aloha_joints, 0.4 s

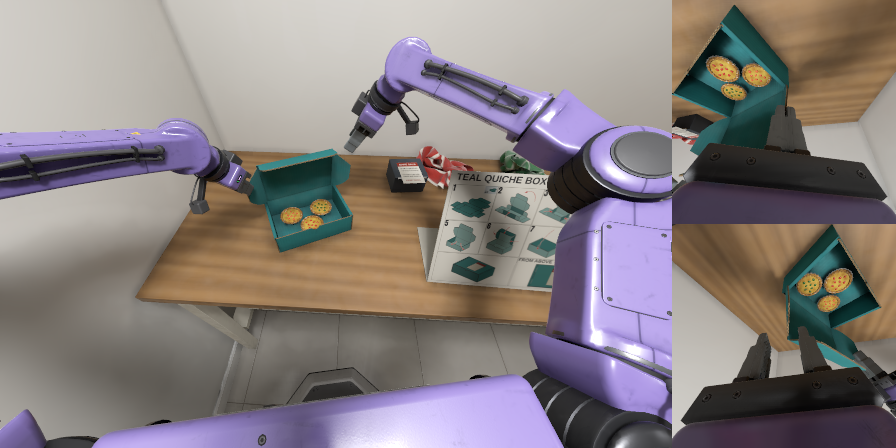R joints 118 31 71 71 -38 -77 -10, 658 -115 262, 33 37 -87, -89 42 -16, 40. L joints 145 34 35 104 -51 -48 28, 587 173 188, 45 -17 -87, 51 85 9, 2. Torso joints 713. Base. Camera 126 -9 583, 62 -7 -78, -11 -99 0
[2.528, 0.598, 0.603, 1.819, -0.884, -0.837, 0.492, 0.02, 2.067, 0.533, 1.236, 1.232, -0.662, -1.348, -0.167, 0.42, 0.713, 0.000, 0.000, 0.000]

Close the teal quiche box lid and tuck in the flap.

[2.529, 0.603, 0.604, 1.823, -0.886, -0.831, 0.490, 0.00, 2.076, 0.596, 1.154, 1.359, -0.717, -1.218, -0.001, 0.42, 0.713, 0.000, 0.000, 0.000]
